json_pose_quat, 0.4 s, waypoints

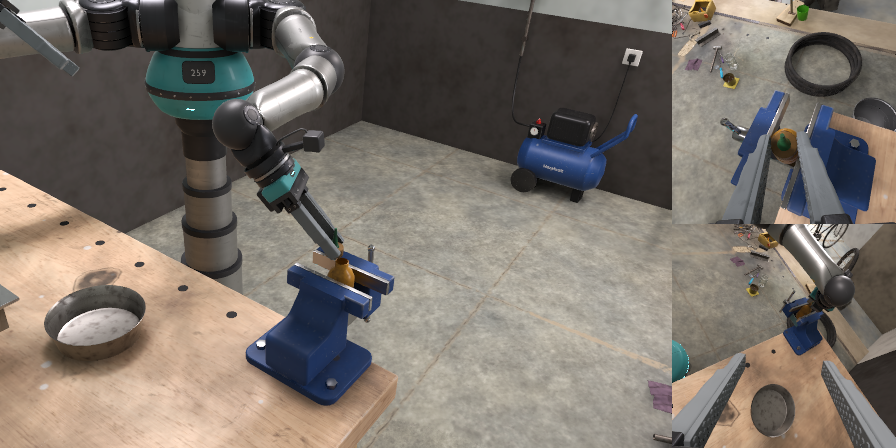R 405 -179 399, 20 74 -64, 92 7 38, 80. L 582 205 175, 21 60 -77, 94 -33 0, 26. Camera 1312 52 647, -84 18 -50, 18 98 6
{"right": {"position": [0.405, -0.179, 0.399], "rotation": [0.165, -0.557, -0.714, -0.391], "gripper": 0.080}, "left": {"position": [0.582, 0.205, 0.175], "rotation": [0.197, -0.767, -0.545, -0.274], "gripper": 0.026}}

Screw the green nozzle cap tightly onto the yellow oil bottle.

{"left": {"position": [0.587, 0.217, 0.171], "rotation": [0.196, -0.767, -0.545, -0.275], "gripper": 0.000}}
